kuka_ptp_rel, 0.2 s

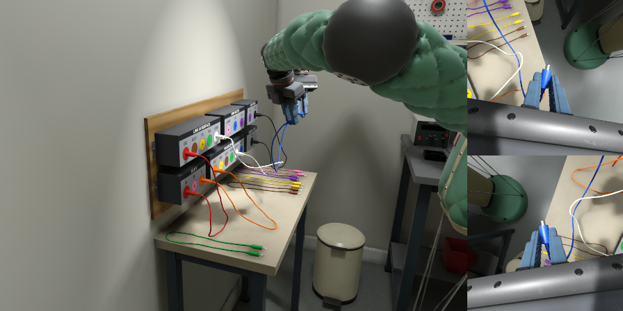R joints 118 44 -104 115 -52 74 -56, 629 -71 1111, -20 32 -93, 85 52 0, 14. L joints 122 46 -109 116 -49 71 -60, 629 90 1111, -19 -36 -91, -86 51 -3, 14. Torso joints 583. Base. Camera 424 1116 1321, 34 -89 -30, -93 -36 1

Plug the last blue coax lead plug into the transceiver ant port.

R: PTP_REL {A1 2.91, A2 2.37, A3 -2.71, A4 3.46, A5 -3.07, A6 -6.91, A7 16.43}
R: GRIP(0.0)
L: PTP_REL {A1 3.04, A2 0.27, A3 -3.01, A4 2.74, A5 -2.20, A6 -7.23, A7 16.80}
L: GRIP(0.0)
